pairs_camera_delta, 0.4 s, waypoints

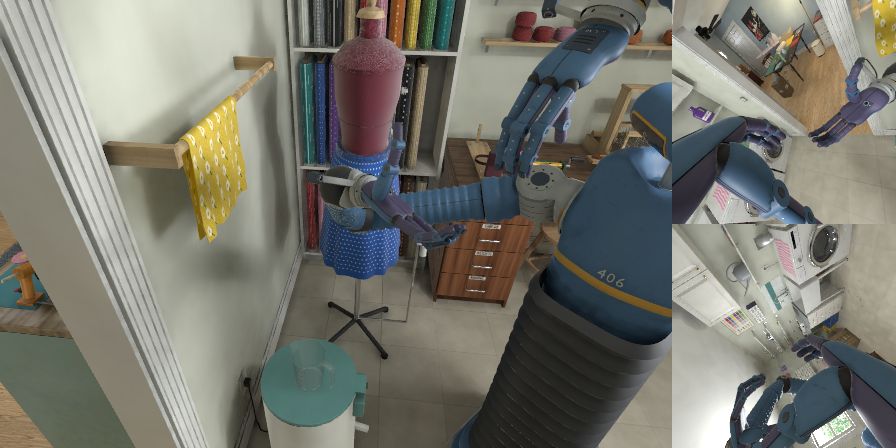R 139 -79 591, 49 -45 -75, 38 88 -28, 116, tips 15 -49 122, 23 135 125, 6 135 124, -11 136 120. L 269 -101 532, 0 82 57, 78 -35 51, 116, tips 15 27 139, 23 -111 142, 6 -111 142, -11 -111 137. Camera 1755, 0 -82 -57

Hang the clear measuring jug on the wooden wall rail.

R: position x=-60 y=-15 z=+38 rotation rx=+2.5 ry=+11.5 rz=-24.2 thumb thumb_x=+0 thumb_y=-1 thumb_z=+0 ring ring_x=+0 ring_y=-1 ring_z=+1 | L: position x=+0 y=+0 z=+0 rotation rx=+0.0 ry=-0.1 rz=+0.1
